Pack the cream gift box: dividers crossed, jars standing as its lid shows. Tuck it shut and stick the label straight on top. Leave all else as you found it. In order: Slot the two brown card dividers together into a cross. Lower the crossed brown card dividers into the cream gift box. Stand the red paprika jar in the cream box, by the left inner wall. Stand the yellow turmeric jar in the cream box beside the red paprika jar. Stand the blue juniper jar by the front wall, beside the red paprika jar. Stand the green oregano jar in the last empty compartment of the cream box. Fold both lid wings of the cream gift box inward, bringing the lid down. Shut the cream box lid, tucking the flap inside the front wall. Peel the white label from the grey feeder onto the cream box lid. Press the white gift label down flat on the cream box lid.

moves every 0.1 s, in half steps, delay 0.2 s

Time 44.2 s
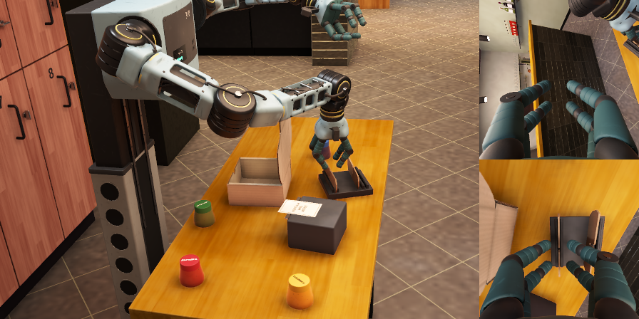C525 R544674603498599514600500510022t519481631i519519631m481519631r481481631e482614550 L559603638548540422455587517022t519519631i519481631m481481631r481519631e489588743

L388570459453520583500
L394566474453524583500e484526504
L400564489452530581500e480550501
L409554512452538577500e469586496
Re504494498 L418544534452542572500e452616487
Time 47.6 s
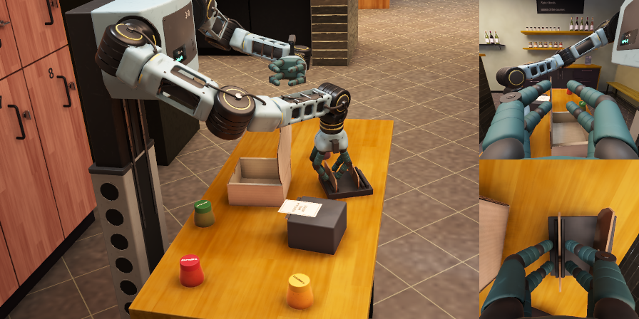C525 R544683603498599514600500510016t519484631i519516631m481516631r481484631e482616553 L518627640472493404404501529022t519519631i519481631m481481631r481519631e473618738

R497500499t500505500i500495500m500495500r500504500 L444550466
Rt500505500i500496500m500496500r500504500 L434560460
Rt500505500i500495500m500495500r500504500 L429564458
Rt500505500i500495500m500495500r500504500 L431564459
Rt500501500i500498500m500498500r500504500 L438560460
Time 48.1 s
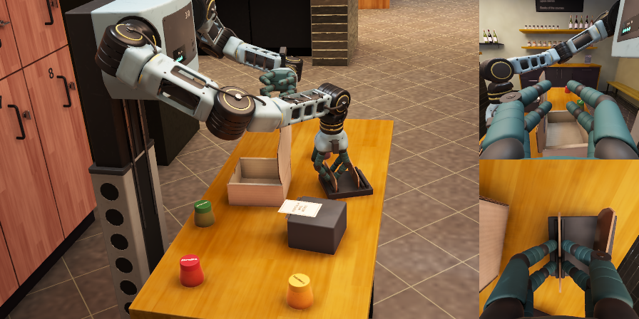C525 R544683603498599514600500510002t519492631i519510631m481510631r481490631e482616553 L508636634472493404404501528022t519519631i519481631m481481631r481519631e466625735

Ri500501500m500501500r500504500 L451546458
R499496498t500505497i500494497m500494497r500504498 L463530459
R499482498t500511495i500485493m500485493r500512494 L475514466
R496462497t500515492i500477488m500477488r500519489 L485504472
R496446497504500498500t500515492i500477487m500477487r500520488
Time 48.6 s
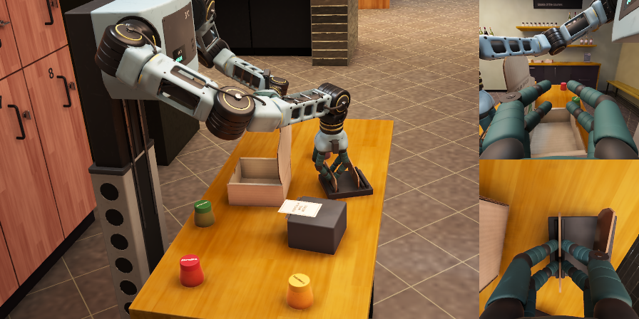C525 R544682603498599514600500510000t519494631i519509631m481508631r481493631e482616553 L497647625472493404404501528022t519519631i519481631m481481631r481519631e462630731

R494434497505500497500m500478488
R487414496516500496500
R478396493528500492500r500519489e480486432
R473386492538500491500 L496500497
R469386489543500491500
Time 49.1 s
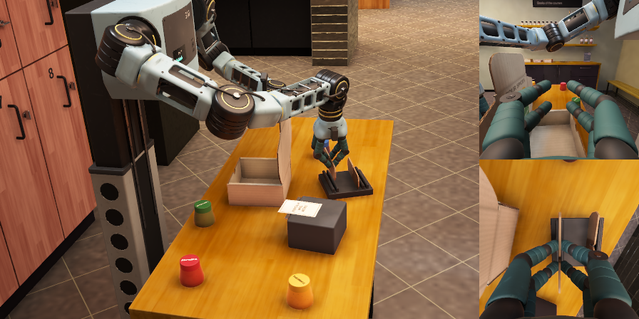C525 R542667603501598522599496510000t519494630i519508631m481507631r481494630e480613544 L496647623472493404404500528022t519519631i519481631m481481631r481519631e462631730

R467388488545500492500
R467392488545502492500
R461394486545502492500
R456394485545500492500
R446396483545500492500
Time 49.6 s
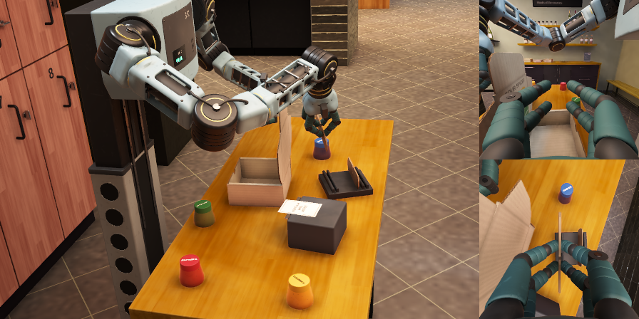C525 R537645602508587548599487507000t519494630i519508631m481507631r481494630e471614529 L496647622472493404404500528022t519519631i519481631m481481631r481519631e462631730

R437398479546500494500
R426400475546500494500
R416404474546500496500e413504446
R407414474546502496500e402500447
R403428474545502499500
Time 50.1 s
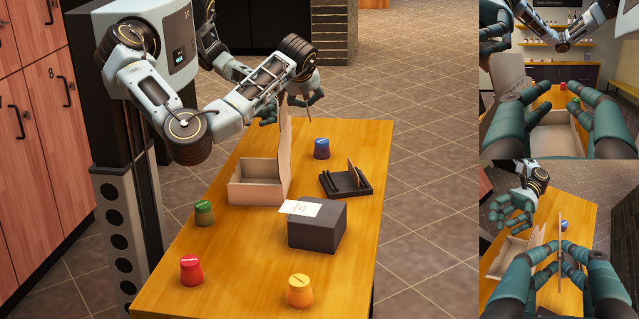C525 R524623598513566574598480500000t519494630i519508631m481507631r481494630e456615517 L496647622472493404404500529022t519519631i519481631m481481631r481519631e462631730

R405456482546504501500
R412486492547504503500
R424524506546506505500
R435554518547508507500
R448584530545510508500
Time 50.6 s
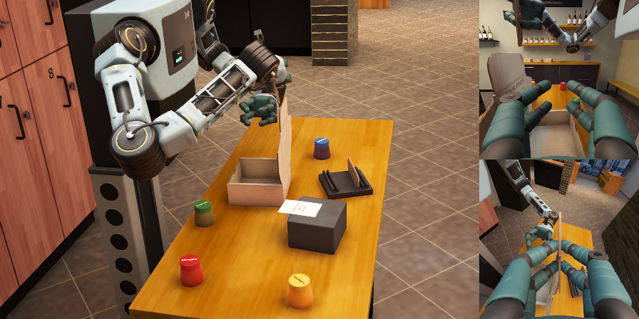C525 R504612595517536592598481489000t519494630i519508631m481507631r481494630e430616510 L496647622471493404404501529022t519519631i519481631m481481631r481519631e462631730

R456604537543510509500
R463614542539512509500
R466616543537512510500
R470604538531510508500
R474588532526510507500
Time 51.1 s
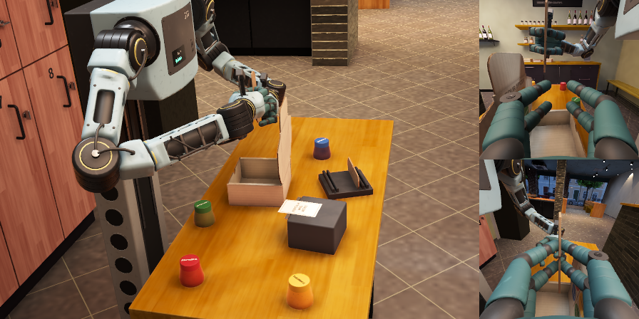C525 R495630601522509597597491478000t519494630i519508631m481507631r481494630e411628520 L496647622472493404404500528022t519519631i519481631m481481631r481519631e462631730

R481564524518508504500t500514494r500520489
R486544516511506503500
R492524511505502502500
R496510505
hold
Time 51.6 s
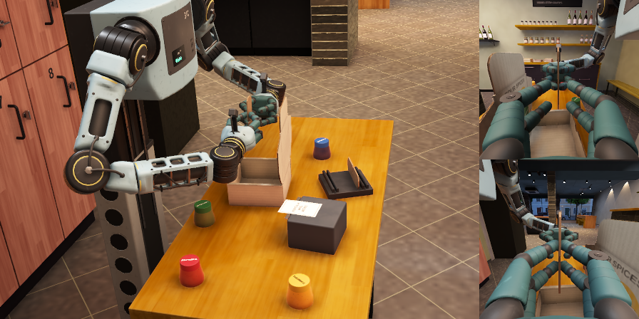C525 R491646607528493596596499471000t519494631i519508631m481507631r481494630e404635531 L496647622472493404404501528022t519519631i519481631m481481631r481519631e462631730

hold
hold
hold
R500500500 L498498501
L499498503
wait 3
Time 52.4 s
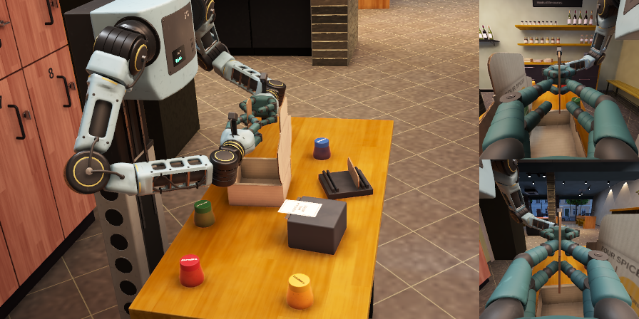C525 R491646607528493596596499472000t519495631i519508631m481507631r481494630e405635531 L496647623472493404404501528022t519519631i519481631m481481631r481519631e462631730

L495500487501500502500t500499500i500501500m500501500r500499500
L491500475t500495498i500507498m500507498r500493498
L489498465t500497500i500503500m500503500r500497500
L487496466t500494498i500508497m500508497r500492497
L489496470t500501501i500499501m500499501r500501501
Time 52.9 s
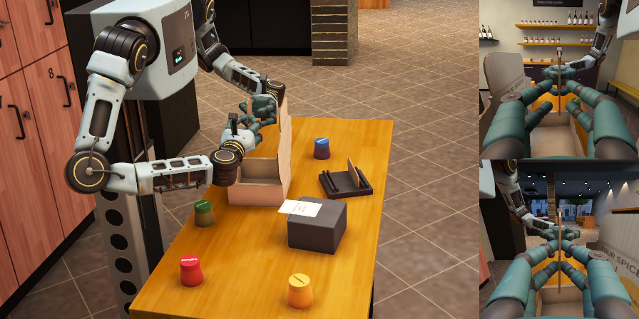C525 R491646607528493596596500472000t519495631i519508631m481507631r481494630e405635531 L495647619472493404404500529015t519516630i519485630m481485630r481516630e463633728

L491496478t500501501r500501501e507504492
Lt500502501e505500497
hold
hold
L499500498t500495500i500505500m500505500r500495500
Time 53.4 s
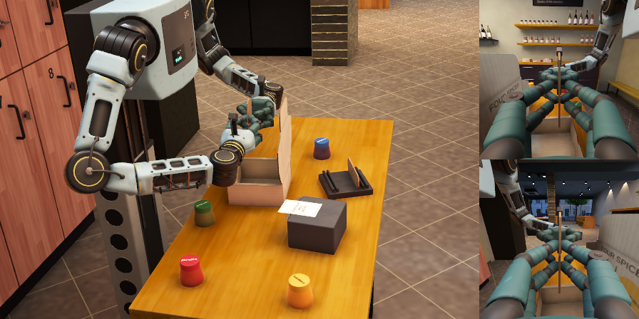C525 R491646607528493596596500472000t519495631i519508631m481507631r481494630e405635531 L494647615472493404404500528015t519516631i519484631m481484631r481516631e463634726

L498500496
Lt500495500i500505500m500505500r500495500
Lt500495500i500505500m500505500r500495500
Lt500495500i500505500m500505500r500495500
Lt500495500i500505500m500505500r500495500
Lt500499500i500505500m500505500r500497500
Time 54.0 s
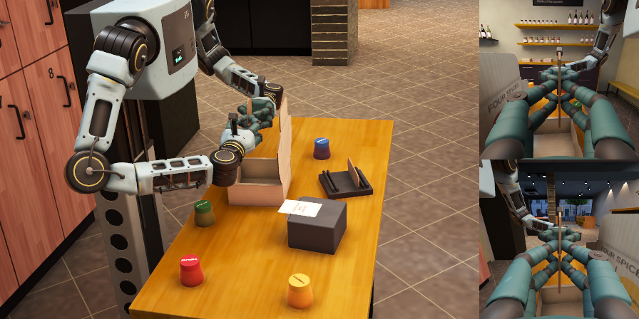C525 R491646607528493596596500472000t519495631i519508631m481507631r481494630e405635531 L494647614472493404404500528003t519509631i519490631m481490631r481510631e464634726

Lt500496498i500506497m500505497r500494497
Lt500492496i500511494m500511494r500488494
Lt500488494i500516491m500516491r500483491
Lt500489495i500515492m500515492
Lt500490495
Rt500507497i500488495m500489495r500510495
R497500499t500499500i500499500m500501500r500501500
Rt500498500i500502500m500502500r500498500
R497500499t500496500i500504500m500504500r500496500
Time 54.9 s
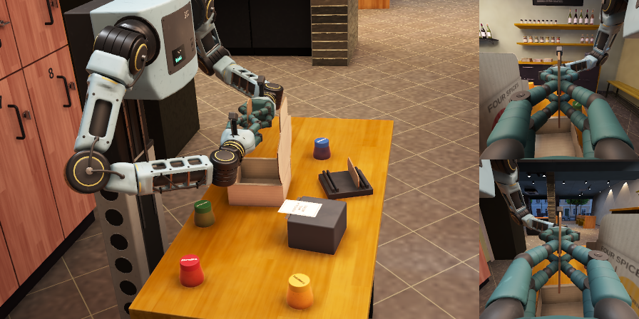C525 R491646607528493596596499472000t519494631i519508631m481507631r481494630e405635531 L494647614472494404404500528000t519507631i519493631m481493631r481508631e464634726

R496500488t500489499i500510499m500511500r500488500 L502498508502500499500
R489500470t500488500i500512499m500513500r500484501 L507496521504502495500
R481500447494496497500t500491500i500507500m500508500r500489501 L512490536511506490500
R475498427485492492500r500496500 L519484544516512483500
R472496420475486486500e494446442 L522478547522518477500
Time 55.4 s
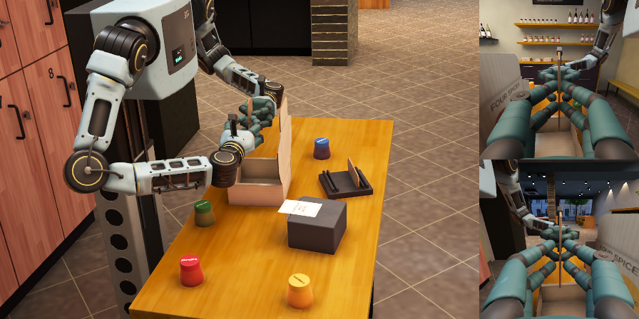C525 R490647602528494596596499472022t519482631i519520631m481519631r481481631e403633529 L495646617470497405404501530000t519507631i519493631m481493630r481507631e465632729

R471494423468482483500r500501500 L525476548525520474500
R473492431463478481500 L525474548526520473500
R474490437462478479500 L528474549527520470500
R476490441460478480500 L527476547527520470500
R477490442460478480500 L529478543525522471500
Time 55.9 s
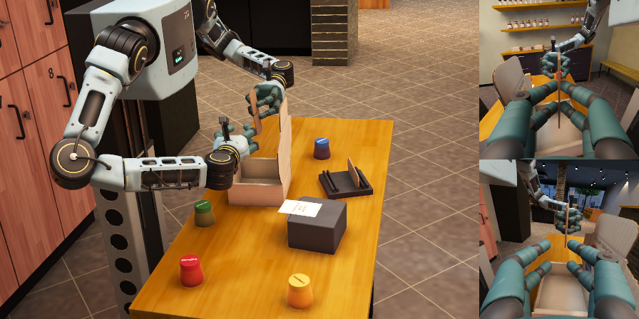C525 R485646588518511598598485484023t519481631i519520631m481520631r481481631e402621517 L500642627460518410410511542000t519507631i519493631m481493630r481507631e475621736

R478490441461476482500 L531480538525522471500
R480490440462476484500 L537482532525522471500
R483492437462476484500 L543486530525520471500
R484492436462474484500e514436470 L549490524525520471500
R486492435461474486500 L553494520524520469500
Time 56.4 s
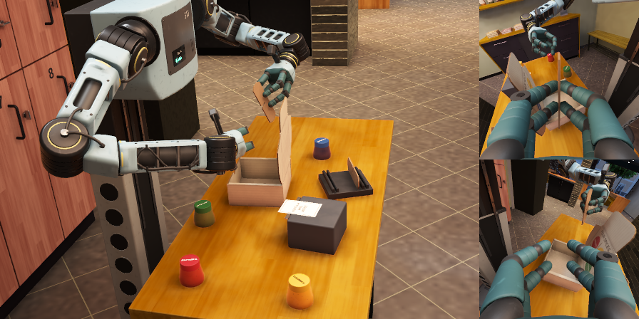C525 R480645575505538592595470507023t519481631i519520631m481520631r481481631e404607509 L507639635454544423421520559000t519507631i519493631m481493630r481507631e485614737

R490492433462474488500 L558496515524522469500
R493492431462474488500 L564500510524522469500
R494494429462472488500 L569504502524520469500
R496494428462470488500 L572508496524520467500
R497494425463470490500 L573512489524520467500
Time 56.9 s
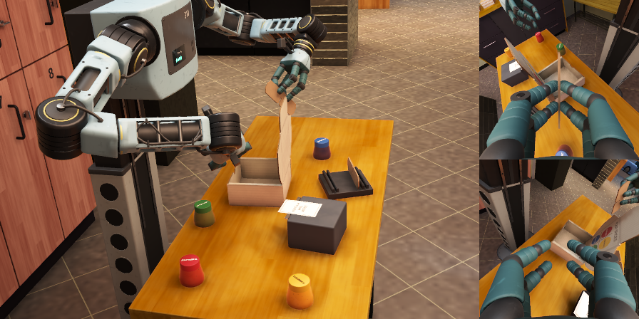C525 R478644560494562578588466534023t519481631i519520631m481520631r481481631e407596504 L520639639455566440437524574000t519507631i519493631m481493630r481507631e497615728

R497496425463470490500 L573518480525520466500
R494498424463470490500 L571522472525520466500
R492504425463470490500 L569528464525520466500
R487510423464470487500 L567534456524520467500
R481518424465472485500 L566540445524522469500
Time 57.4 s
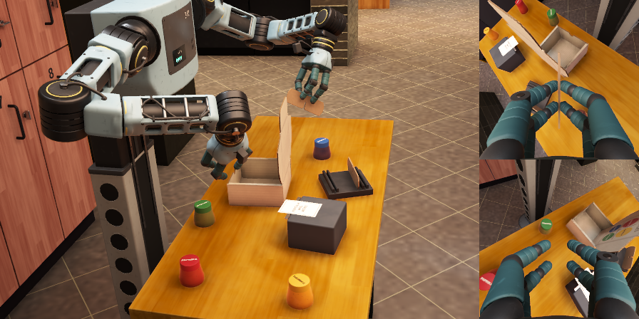C525 R477644541484583553573474563023t519480631i519520631m481520631r481481631e411588502 L538643635467586462457522588000t519507631i519493631m481493630r481507631e509615714

R473530426463474481500 L563544435526522468500
R460546428464478478500 L560550425526522468500
R449562432463482477500 L559554419525522466500
R435578437464488474500 L557560416524520467500
R425588447465496473500 L554562418522520468500
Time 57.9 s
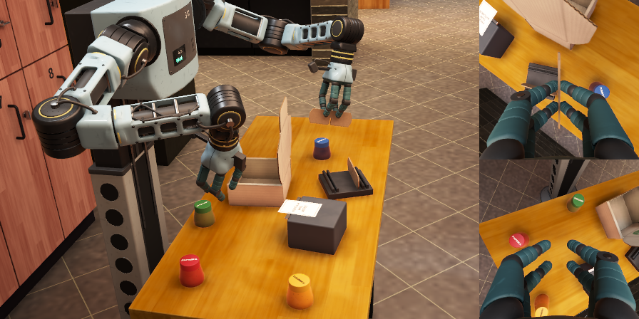C525 R472652524490596527556483581023t519480631i519519631m481520631r481481631e401604509 L553654622483597484476512596000t519507631i519493631m481493630r481507631e519613692

R423590457471500475500 L547562426519518472500
R430580465473502478500 L537560442516516478500
R443564473478502484500e433522583 L525554462511510483500
R459546483483502489500e456522566 L514544479
R475530491e474518545 L503532494
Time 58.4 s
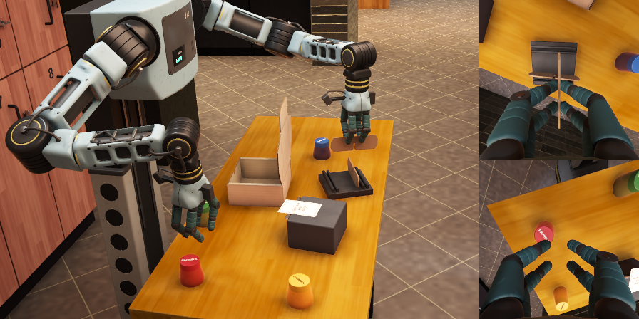C525 R459669515506599508553490584023t519480631i519519631m481520631r481481631e380615529 L562665608498600499489501599000t519507631i519493631m481493630r481507631e520610671

R487514498494502497500
L498508501
hold
hold
hold
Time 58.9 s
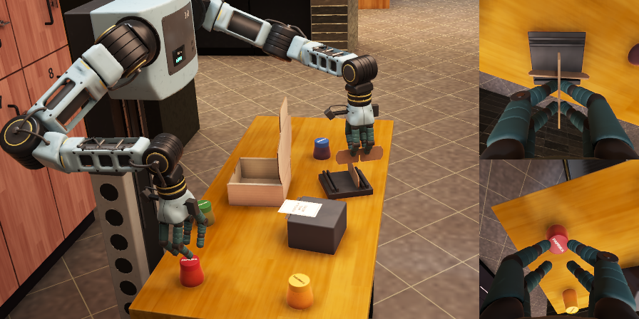C525 R455674512510599502553493584023t519480631i519519631m481520631r481481631e377617535 L564670606501600500490500600000t519507631i519493631m481493630r481507631e519611669

hold
hold
R497498504 L497498504t500491496i500516492m500513494
R498498505 L498498505
hold
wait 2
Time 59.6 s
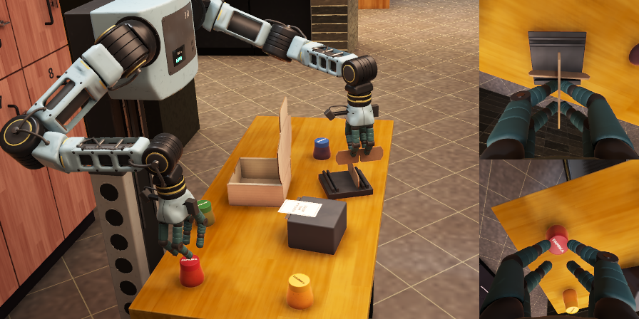C525 R455674513510599502553493584023t519480631i519519631m481520631r481481631e377617535 L564670606501600500490500600000t519507631i519493631m481493630r481507631e519611669

hold
L498502501t500486492i500523486m500521488r500477486
L496506502t500482489i500528481m500527483r500472481
L496510502t500481489i500529480r500472481
L497512504t500482490
L499512503m500527483
L499512503
